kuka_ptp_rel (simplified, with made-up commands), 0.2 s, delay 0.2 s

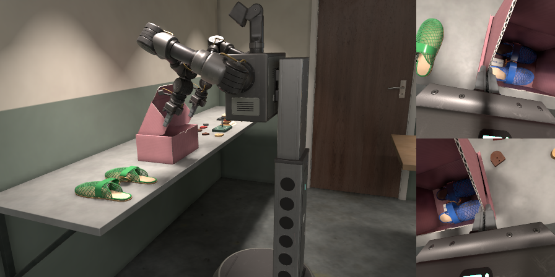R joints 114 25 -119 137 -70 -26 19, 482 -198 200, 49 1 -87, -1 -100 -2, 2. L joints 116 2 -118 128 -70 -19 35, 479 80 202, 49 1 -87, 4 -100 1, 2. Torso joints 772. Base. Camera -358 1444 522, 40 -88 -24, -91 -40 -3

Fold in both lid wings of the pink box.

R: GRIP(0.0)
L: GRIP(35.2)
